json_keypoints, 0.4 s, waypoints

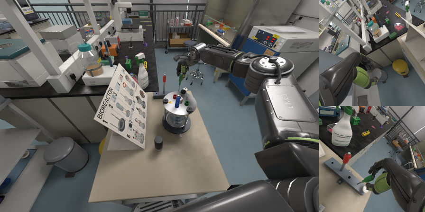R 702 -326 177, 2 1 -100, 100 -1 2, 30, tips 15 24 124, 24 69 126, 7 70 126, -10 40 66, -21 39 59. L 424 386 425, 0 1 -100, -100 0 0, 32, tips 15 -23 124, 21 -71 125, 4 -70 125, -12 -71 121, -27 -72 109. Base. Head -15 46. Camera 102 -20 582, 67 -18 -72, -26 -97 0
{"right": {"points": [699.1, -327.0, 296.7, 676.9, -325.4, 176.2, 727.1, -325.7, 177.4], "thumb": [14.6, 24.1, 124.4], "index": [23.7, 69.0, 125.8], "middle": [6.6, 69.5, 125.6], "ring": [-10.2, 39.9, 66.0], "little": [-21.1, 39.2, 59.3]}, "left": {"points": [423.9, 384.9, 545.2, 398.0, 386.4, 425.2, 449.9, 386.2, 425.2], "thumb": [14.9, -23.3, 124.1], "index": [20.7, -70.5, 125.5], "middle": [4.0, -70.0, 125.0], "ring": [-12.2, -70.7, 121.1], "little": [-27.3, -72.5, 108.9]}, "base": [0.0, 0.0, 0.000], "head": [-0.260, 0.803]}

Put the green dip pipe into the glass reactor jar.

{"right": {"points": [698.4, -327.0, 297.6, 684.2, -325.5, 177.2, 718.5, -325.7, 178.0], "thumb": [14.6, 31.1, 124.5], "index": [23.7, 60.8, 125.9], "middle": [6.7, 59.6, 125.0], "ring": [-10.3, 40.2, 65.6], "little": [-21.0, 39.7, 58.6]}, "left": {"points": [424.1, 384.8, 545.1, 398.1, 386.3, 425.1, 450.2, 386.1, 425.1], "thumb": [15.5, -23.7, 124.0], "little": [-27.3, -72.6, 108.9]}, "base": [0.0, 0.1, 0.000], "head": [-0.257, 0.803]}
